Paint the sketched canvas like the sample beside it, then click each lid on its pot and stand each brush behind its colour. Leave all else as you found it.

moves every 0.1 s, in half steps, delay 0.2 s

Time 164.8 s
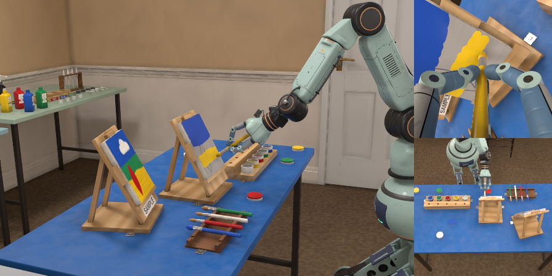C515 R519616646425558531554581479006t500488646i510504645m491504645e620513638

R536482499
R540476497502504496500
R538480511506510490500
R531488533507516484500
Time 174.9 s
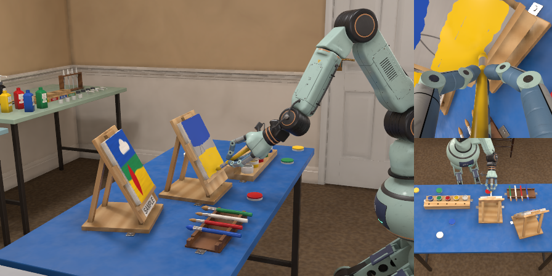C515 R518624633425558532553582479006t500488645i510504645m492504645e613518632

R520502553
R516502547
R515498537
R525490515
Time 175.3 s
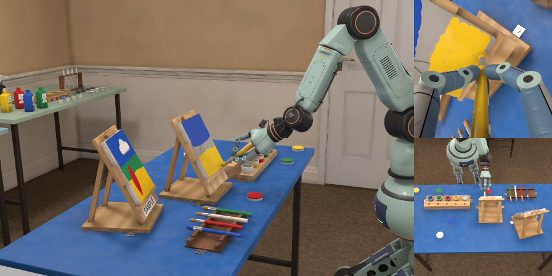C515 R523624644425558532553582478006t500488645i510504645m492504645e616515636

R536482489
R533480467500498500500
R518486451502496500500
R494498430502492500500
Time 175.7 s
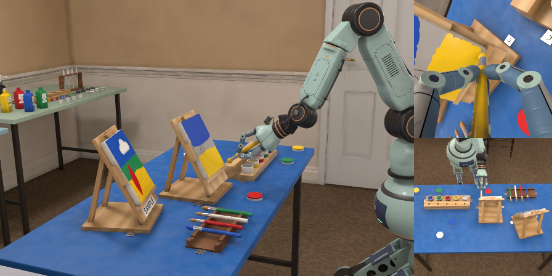C515 R528622648425558533553582479006t500488645i510504645m492504645e621513638

R473506411504488500500
R465512401504488500500
R462512399504490502500
R462512399504492502500
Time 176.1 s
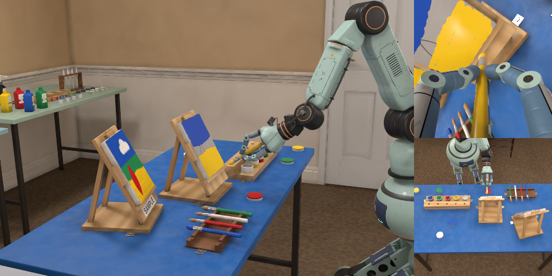C515 R528621633423557529555582483006t500488645i510504645m492504645e621513634

R462510399504494502500
R463510401504496502500
R461512399504496502500t501524484m516486487
R461514401504498502500
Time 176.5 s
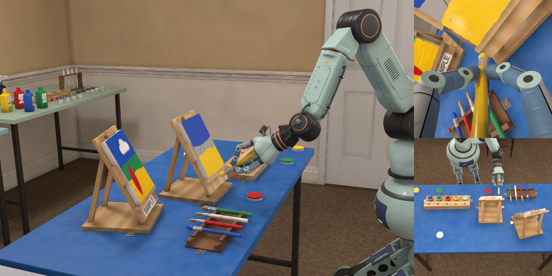C515 R520623612421555527555583489006t500488645i510504645m492504645e613519624

R463516401502500504500
R465518401502504504500
R465518401502506502500
R465520401500506500500
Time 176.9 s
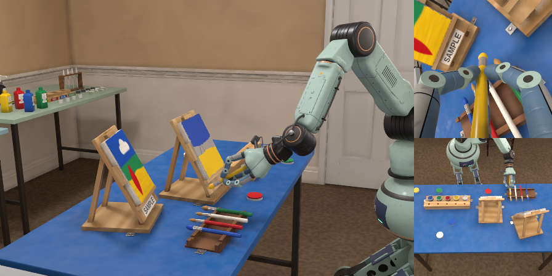C515 R510627587420553529553584492006t500488645i510504645m491504645e604532608

R466520399498506502500
R469522399494506502500
R469524401492508502500
R469522407492508502500
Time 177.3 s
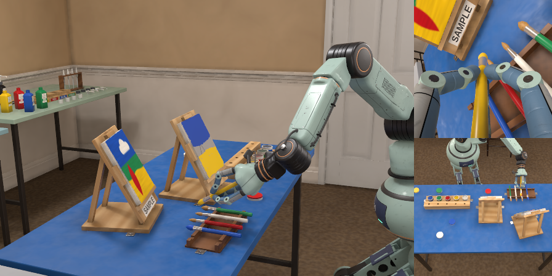C515 R503631565422553533553584488006t500488645i510504645m491504645e599547593

R471522415490506502500
R478526441490502504500
R483530471494500504500
R486534490
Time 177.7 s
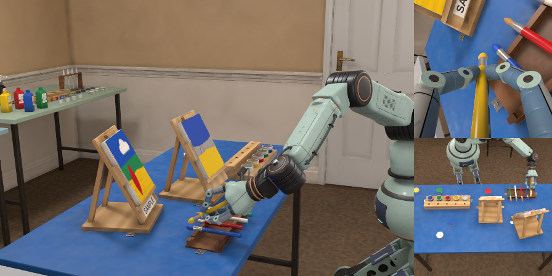C515 R497636546424555534551584480006t500488645i510504645m491504645e596565582

R488534500
R494520502
hold
hold
